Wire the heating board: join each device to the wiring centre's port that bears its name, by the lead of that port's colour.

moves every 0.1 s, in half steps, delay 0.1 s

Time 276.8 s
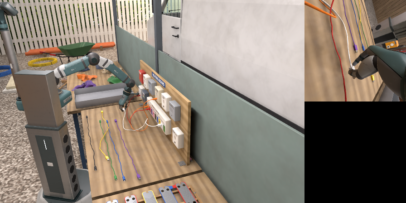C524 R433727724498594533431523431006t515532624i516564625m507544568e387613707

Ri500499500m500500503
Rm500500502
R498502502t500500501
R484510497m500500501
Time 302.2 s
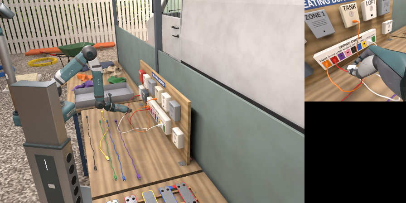C524 R452703664544556570584503445003t516534624i516559626m507545563e398587641

R552488401500524500500
R549490402500524500500
R549492402500524500500
R548494402500522502500
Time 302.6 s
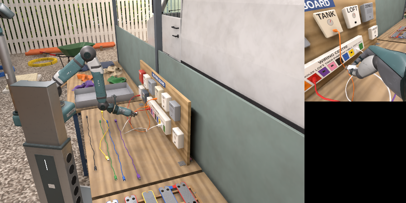C524 R464700642557556561572503430003t516534624i516559626m507545563e399586627

R548496400500522502500
R548498400500522500500
R550502400500520500500
R550504400500520502500
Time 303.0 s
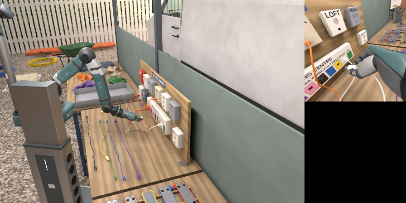C524 R475700621565556552560504420003t516534624i516559626m507545563e400587618

R548504400500518502500
R548506402500518500500
R549508402500516500500
R549512402500516500500
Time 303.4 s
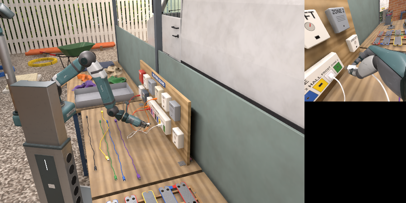C524 R485701604570556544551505414003t516534624i516559626m507545563e401590611

R549514402500516500500
R549518402500514500500
R551522405500514500500t502519493
R553526407500512500500
